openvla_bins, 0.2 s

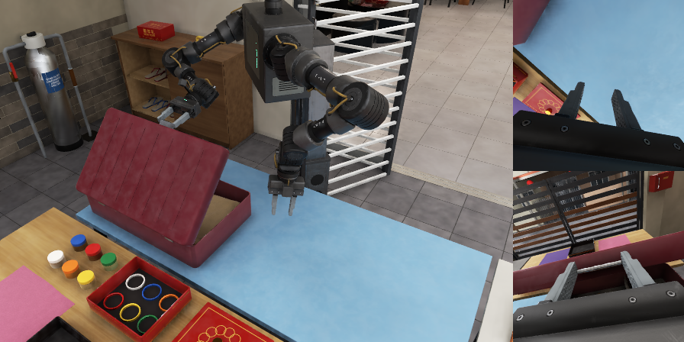R -322 -182 1498, -56 63 -54, -82 -30 49, 70. L 85 132 1349, -10 90 43, 99 7 9, 45. Base. Camera 1104, -3 -81 -58

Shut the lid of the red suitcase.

132 131 137 128 128 128 148 128 128 128 128 128 128 104 128 128 128
